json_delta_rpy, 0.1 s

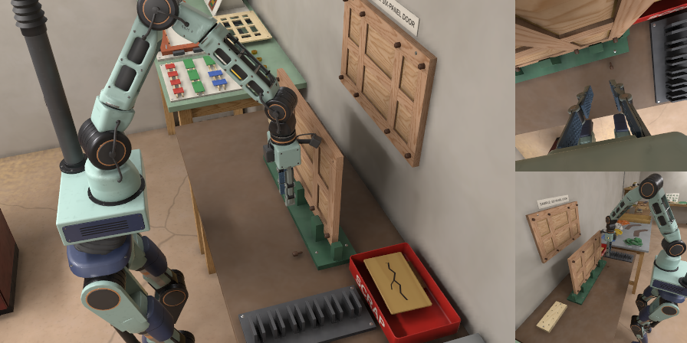R 472 -80 986, 4 1 -100, 6 -100 -1, 40. Base. Camera 199 -1180 1953, 14 77 -62, 98 -21 -5

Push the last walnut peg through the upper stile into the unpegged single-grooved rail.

{"arm": {"position": {"x": 0.3, "y": -8.1, "z": -21.3}}}
